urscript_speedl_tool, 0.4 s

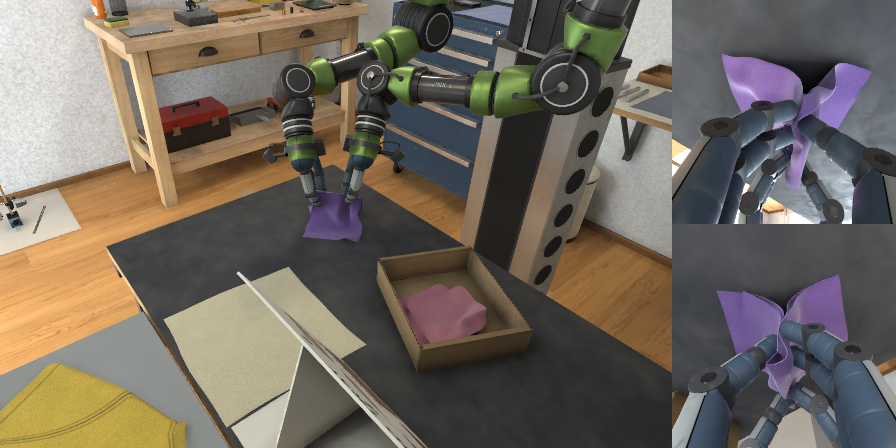R -35 552 882, 24 97 3, 7 -5 100, 0, tips 0 -9 147, 12 6 148, -12 7 148. L 37 545 890, -22 97 8, -7 7 -100, 0, tips 0 20 143, 12 2 144, -12 5 144. Base. Camera 617, 1 58 82, 100 -1 0

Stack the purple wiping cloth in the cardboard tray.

speedl(in_tool([-0.011, 0.000, -0.055, -0.08, 0.03, 0.00]), a=5) # right
rq_move(255) # right
set_thumb([0.000, 0.000, 0.000]) # right
set_index([0.000, 0.000, 0.000]) # right
set_middle([0.000, 0.000, 0.000]) # right
speedl(in_tool([-0.007, 0.005, -0.042, 0.07, 0.01, -0.04]), a=5) # left
rq_move(255) # left
set_thumb([0.000, 0.000, 0.000]) # left
set_index([0.000, 0.000, 0.000]) # left
set_middle([0.000, 0.000, 0.000]) # left
set_base([0.000, 0.000, 0.000])
